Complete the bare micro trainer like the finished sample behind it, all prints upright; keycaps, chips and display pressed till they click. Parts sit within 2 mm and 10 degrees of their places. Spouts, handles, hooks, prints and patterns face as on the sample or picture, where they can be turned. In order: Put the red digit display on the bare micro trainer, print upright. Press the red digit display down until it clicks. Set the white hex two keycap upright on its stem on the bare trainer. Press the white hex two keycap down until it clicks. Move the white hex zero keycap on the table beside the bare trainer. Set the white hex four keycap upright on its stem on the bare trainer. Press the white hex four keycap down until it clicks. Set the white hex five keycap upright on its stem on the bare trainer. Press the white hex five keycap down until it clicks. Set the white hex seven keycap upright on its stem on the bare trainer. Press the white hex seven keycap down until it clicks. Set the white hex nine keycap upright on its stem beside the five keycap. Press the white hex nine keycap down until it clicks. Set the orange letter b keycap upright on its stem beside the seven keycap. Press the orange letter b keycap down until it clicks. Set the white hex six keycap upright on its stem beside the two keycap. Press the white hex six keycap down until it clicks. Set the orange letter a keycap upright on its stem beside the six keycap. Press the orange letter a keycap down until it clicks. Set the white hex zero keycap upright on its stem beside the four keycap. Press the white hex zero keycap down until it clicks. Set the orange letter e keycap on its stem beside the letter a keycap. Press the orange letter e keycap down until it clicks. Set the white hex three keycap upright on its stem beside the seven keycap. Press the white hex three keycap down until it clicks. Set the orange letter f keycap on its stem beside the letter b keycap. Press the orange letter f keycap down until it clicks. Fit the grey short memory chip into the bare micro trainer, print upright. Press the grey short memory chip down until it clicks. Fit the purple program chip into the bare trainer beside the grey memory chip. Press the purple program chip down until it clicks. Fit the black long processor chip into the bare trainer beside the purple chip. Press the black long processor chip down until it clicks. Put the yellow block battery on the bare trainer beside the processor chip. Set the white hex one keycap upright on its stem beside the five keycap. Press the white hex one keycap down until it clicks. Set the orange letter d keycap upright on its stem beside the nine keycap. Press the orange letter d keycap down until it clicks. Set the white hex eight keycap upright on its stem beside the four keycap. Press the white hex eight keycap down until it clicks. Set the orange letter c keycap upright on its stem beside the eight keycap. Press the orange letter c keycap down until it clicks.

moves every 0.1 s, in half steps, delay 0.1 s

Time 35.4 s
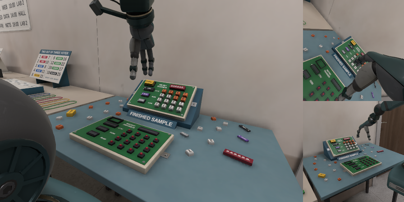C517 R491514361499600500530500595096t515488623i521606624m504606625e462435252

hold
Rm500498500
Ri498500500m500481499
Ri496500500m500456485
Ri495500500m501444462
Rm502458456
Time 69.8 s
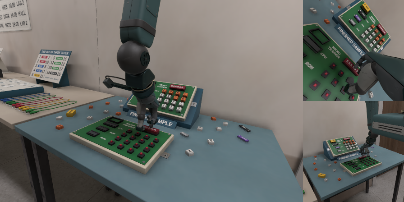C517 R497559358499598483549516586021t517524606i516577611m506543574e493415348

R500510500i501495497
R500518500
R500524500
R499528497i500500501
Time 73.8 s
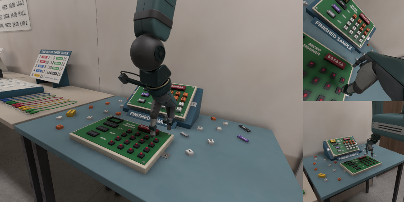C517 R510555351494599491569511572042t515508624i515587625m506543574e502412338

R588504451522554500500t500510500i500488500
R573508459519542498500t500508500i500489500
R543516474510524498500t500499500i500498500
R519522487503510499500t501505499i501493499m500500498
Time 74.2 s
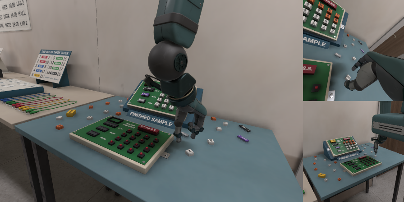C517 R526556344494600507589502546023t515521625i515573625m506543574e513416327

R507516495t501500500i500499500m500500501
Rt501506499i501494499m500500499
R501500498501500498500t500502500i499500500m500500501
Rt500503500i500497500
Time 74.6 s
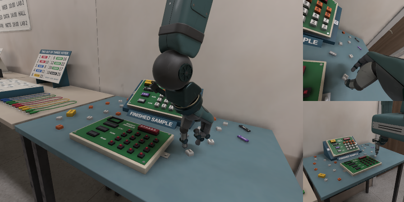C517 R530559342495599511592501539017t515524624i516568625m506543574e515419326

Rt499498501i499503501
Rt500504499i501496499
Rt499500500i500501500
hold
R500502500
R499506502t500499500
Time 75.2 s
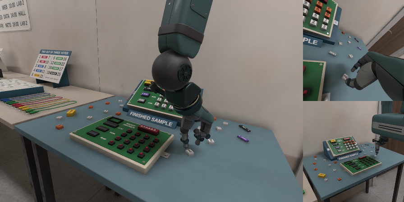C517 R530559342495599511592500539014t515527624i516568625m506543574e515419326

R498514504500498500500
R497524505498496499500
R499530506
R500526504
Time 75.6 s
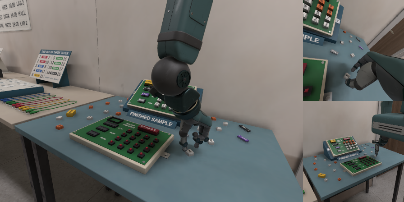C517 R530563343495599510591500540015t515526624i516568625m506543574e515422327

R499520502
R500510500500500500500
hold
hold
